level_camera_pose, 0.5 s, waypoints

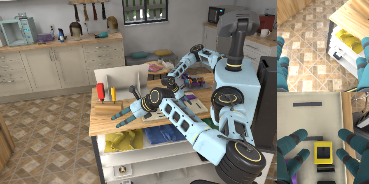R 285 720 1191, 58 81 9, 15 0 -99, 45, tips 19 -31 131, 19 31 131, -19 31 131, -19 -31 131. L -78 477 720, -63 61 49, 61 0 79, 112, tips 19 66 131, 19 -66 131, -19 -66 131, -19 66 131. Base. Camera 793, -3 46 89, 100 6 0
R571680548558581509515500401045t500500500i500500500m500500500r500500500 L481619430437561549561500579112t500500500i500500500m500500500r500500500 B500500500

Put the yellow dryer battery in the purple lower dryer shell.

R571681548558581508515500401045
